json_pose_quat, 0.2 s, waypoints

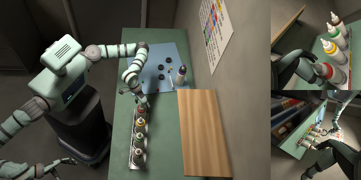R 406 -378 247, 84 9 -53, -10 99 0, 81, tips 13 -10 103, 18 89 104, 3 90 105. L 492 139 191, 0 0 -100, -99 14 0, 59, tips 13 -4 104, 20 -75 105, 5 -75 105. Base. Camera 792 -420 1306, -29 47 -83, 85 53 0
{"right": {"position": [0.406, -0.378, 0.247], "rotation": [0.484, -0.046, 0.873, 0.025], "gripper": 0.081, "thumb": [0.013, -0.010, 0.103], "index": [0.018, 0.089, 0.104], "middle": [0.003, 0.090, 0.105]}, "left": {"position": [0.492, 0.139, 0.191], "rotation": [0.000, -0.654, 0.756, 0.002], "gripper": 0.059, "thumb": [0.013, -0.004, 0.104], "index": [0.020, -0.075, 0.105], "middle": [0.005, -0.075, 0.105]}, "base": [0.000, 0.000, 0.000]}

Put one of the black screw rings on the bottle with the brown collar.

{"right": {"position": [0.406, -0.377, 0.247]}, "left": {"position": [0.492, 0.140, 0.209], "rotation": [0.000, -0.651, 0.759, 0.000]}}
